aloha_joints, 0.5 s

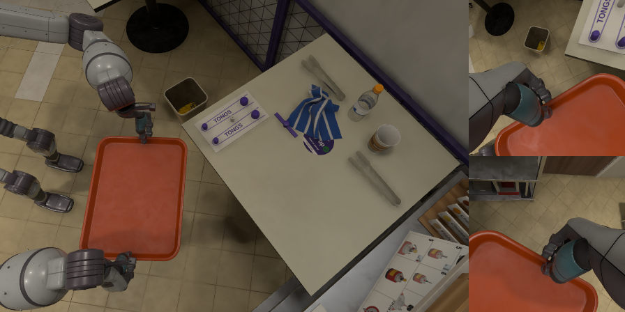R joints 77 32 -27 84 45 -115 99, 810 -294 862, -11 57 -82, 15 -80 -58, 0, tips 22 55 151, 33 74 153, 9 73 153. L joints 79 30 -45 102 57 -115 151, 733 101 863, 11 -58 -81, 15 -80 59, 0, tips 22 -56 151, 33 -74 154, 8 -74 153. Torso joints 404. Base. Camera 1108 -248 1884, -4 33 -94, 98 22 3
[1.386, 0.527, -0.794, 1.772, 0.994, -2.006, 2.638, 0.00, 0.022, -0.056, 0.151, 0.033, -0.074, 0.154, 0.008, -0.074, 0.153, 1.343, 0.566, -0.477, 1.462, 0.782, -2.009, 1.735, 0.00, 0.022, 0.055, 0.151, 0.033, 0.074, 0.153, 0.009, 0.073, 0.153, 0.404, 0.000, 0.000, 0.000]

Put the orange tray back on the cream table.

[1.388, 0.527, -0.795, 1.770, 0.994, -2.007, 2.636, 0.00, 0.025, -0.077, 0.141, 0.031, -0.063, 0.150, 0.008, -0.064, 0.148, 1.346, 0.565, -0.479, 1.459, 0.779, -2.010, 1.733, 0.00, 0.025, 0.074, 0.143, 0.031, 0.065, 0.149, 0.008, 0.063, 0.148, 0.404, 0.039, -0.052, 0.064]
